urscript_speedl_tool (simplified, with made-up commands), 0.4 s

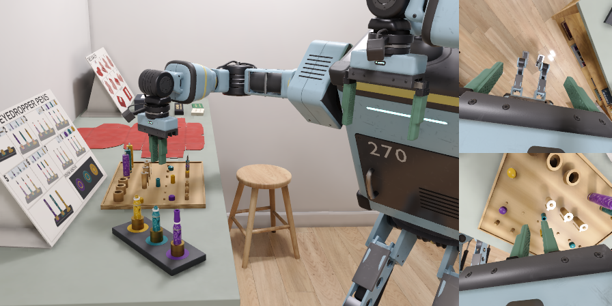R -185 426 1196, 0 100 -1, -77 0 64, 21. L 259 200 758, 0 100 0, -71 0 71, 110. Base. Camera 526, 1 32 95, 100 -2 0

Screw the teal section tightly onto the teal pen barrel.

right: speedl(in_tool([-0.026, 0.036, 0.102, 0.00, 0.00, -0.07]), a=5)
right: rq_move(206)
left: speedl(in_tool([0.000, 0.000, 0.000, 0.00, 0.00, 0.00]), a=5)
left: rq_move(0)
set_base([0.000, 0.000, 0.000])
